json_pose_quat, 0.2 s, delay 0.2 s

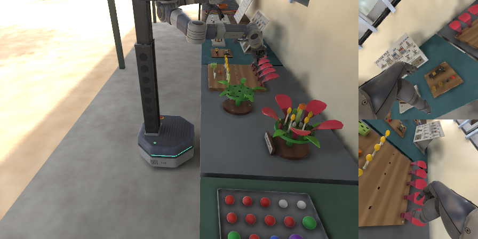R 614 -267 997, 24 -10 -97, 35 94 -1, 15, tips 15 26 124, 15 68 126, 6 43 74, -10 40 66, -21 39 60. L 370 371 1112, -1 0 -100, -100 0 1, 96, tips 15 12 123, 21 -106 124, 4 -106 125, -13 -107 122, -28 -104 102. Base. Camera 272 -1591 1519, -8 81 -58, 100 9 -2
{"right": {"position": [0.614, -0.267, 0.997], "rotation": [0.128, 0.177, 0.975, -0.026], "gripper": 0.015, "thumb": [0.015, 0.026, 0.124], "index": [0.015, 0.068, 0.126], "middle": [0.006, 0.043, 0.074], "ring": [-0.010, 0.040, 0.066], "little": [-0.021, 0.039, 0.060]}, "left": {"position": [0.370, 0.371, 1.112], "rotation": [0.002, 0.707, -0.707, -0.003], "gripper": 0.096, "thumb": [0.015, 0.012, 0.123], "index": [0.021, -0.106, 0.124], "middle": [0.004, -0.106, 0.125], "ring": [-0.013, -0.107, 0.122], "little": [-0.028, -0.104, 0.102]}, "base": [0.000, 0.000, 0.000]}

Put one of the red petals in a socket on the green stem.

{"right": {"position": [0.648, -0.163, 0.948], "rotation": [0.176, 0.029, 0.984, -0.006], "thumb": [0.015, 0.025, 0.124], "index": [0.015, 0.068, 0.125], "middle": [0.006, 0.043, 0.073]}, "left": {"rotation": [0.003, 0.707, -0.707, -0.002]}}
